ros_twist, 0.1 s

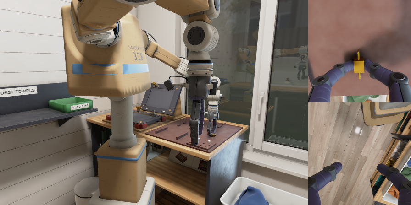R 323 -331 1132, 0 0 -100, 17 99 0, 61, tips 0 -39 146, 0 38 147. L 429 381 887, 0 0 -100, 49 87 0, 11, tips 0 13 146, 0 -15 146. Base. Camera 308 -832 1310, -18 96 -19, 98 19 0

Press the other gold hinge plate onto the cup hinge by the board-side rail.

right_twist: {linear: {x: 0.000, y: 0.000, z: 0.000}, angular: {x: 0.00, y: 0.00, z: 0.00}}
right_gripper: {position: 0.061}
right_thumb: {thumb_x: 0.000, thumb_y: 0.000, thumb_z: 0.000}
right_index: {index_x: 0.000, index_y: 0.000, index_z: 0.000}
left_twist: {linear: {x: 0.000, y: 0.000, z: 0.000}, angular: {x: 0.00, y: 0.00, z: 0.00}}
left_gripper: {position: 0.000}
left_thumb: {thumb_x: 0.000, thumb_y: 0.000, thumb_z: 0.000}
left_index: {index_x: 0.000, index_y: 0.000, index_z: 0.000}
cmd_vel: {linear: {x: 0.000, y: 0.000}, angular: {z: 0.00}}
